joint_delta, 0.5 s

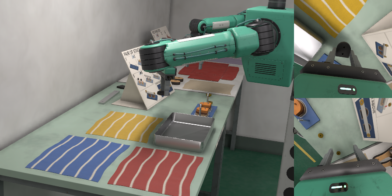R joints 87 65 -93 125 -94 86 -17, 467 -290 177, 1 1 -100, 98 -22 1, 68. L joints 76 34 -89 115 -104 89 -60, 485 93 116, 1 0 -100, 63 -78 1, 44. Torso joints 660. Base. Camera -162 1934 614, 36 -90 -26, -92 -38 6

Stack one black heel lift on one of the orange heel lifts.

R517500483500505494500500 L502370466554491518518487 T498 B500500500
